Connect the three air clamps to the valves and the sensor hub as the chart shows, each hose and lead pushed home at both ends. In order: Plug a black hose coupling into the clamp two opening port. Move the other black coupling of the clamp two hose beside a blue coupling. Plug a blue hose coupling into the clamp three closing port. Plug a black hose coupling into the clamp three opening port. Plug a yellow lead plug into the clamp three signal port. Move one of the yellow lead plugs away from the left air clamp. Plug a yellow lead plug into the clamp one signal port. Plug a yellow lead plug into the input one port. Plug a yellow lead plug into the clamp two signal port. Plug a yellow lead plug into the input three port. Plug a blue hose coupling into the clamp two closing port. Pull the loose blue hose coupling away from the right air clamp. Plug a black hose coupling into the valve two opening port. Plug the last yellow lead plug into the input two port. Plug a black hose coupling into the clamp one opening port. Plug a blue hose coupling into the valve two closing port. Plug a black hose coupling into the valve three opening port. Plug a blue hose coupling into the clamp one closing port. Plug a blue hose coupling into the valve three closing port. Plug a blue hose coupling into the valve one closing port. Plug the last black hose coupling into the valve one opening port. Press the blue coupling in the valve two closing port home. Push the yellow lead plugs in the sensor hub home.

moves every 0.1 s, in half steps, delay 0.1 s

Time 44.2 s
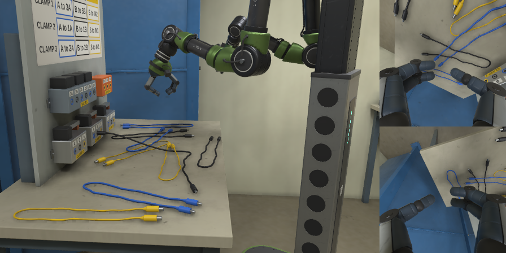C514 R534534656462592508478500402026t500478629i512521631m488521631e630511612 L472549595509597524404515477026t500522629i512479630m488479631e546512531

L515458624499574522500
L519462610501564519500
L517470583501550515500
L517478558502536510500
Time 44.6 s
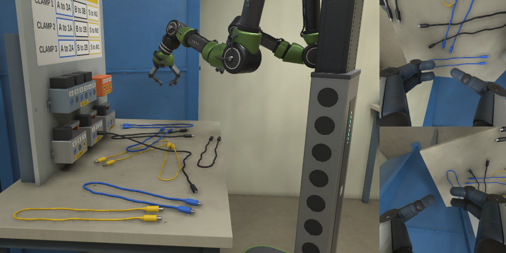C514 R534534656462592508478500402026t500478629i512521631m488521631e630511612 L474543616507598519402504517026t500522629i512479630m488479631e541511539

L512486532502520506500
hold
hold
hold
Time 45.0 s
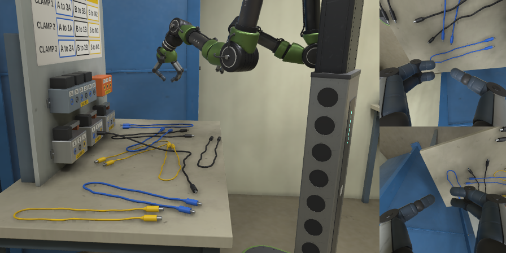C514 R534534656462592508478500402026t500478629i512521631m488521631e630511612 L476541621506598519404501529026t500522629i512479630m488479631e541510541

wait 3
L501500497
L501500496
hold
hold
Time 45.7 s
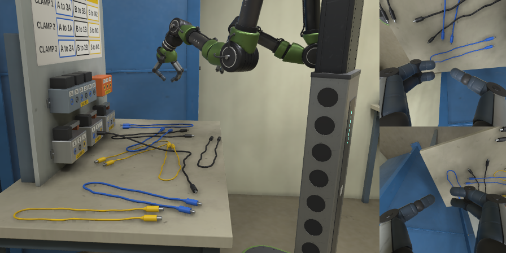C514 R534534656462592508478500402026t500478629i512521631m488521631e630511612 L476541621506598519404501529026t500522629i512479630m488479631e541510540

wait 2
R502506499 L502506499
R501516497e502516499 L502516499e500516500
R501530497e502532499 L502530499e500532500
R501544497e502546499 L502544499e500548500
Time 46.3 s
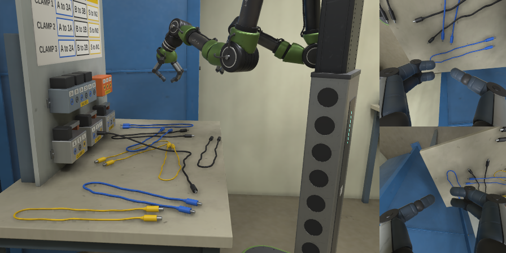C514 R534535656462592508478500402026t500478629i512521631m488521631e630513612 L476542621506598519404501529026t500522629i512479630m488479631e541512540

R502556499e504552499 L501556497e502552499
R502560499e504552499 L501560497e501554497
R502558499e504552499 L501558497e502554499
R501554497e502552499 L502554499e500554500
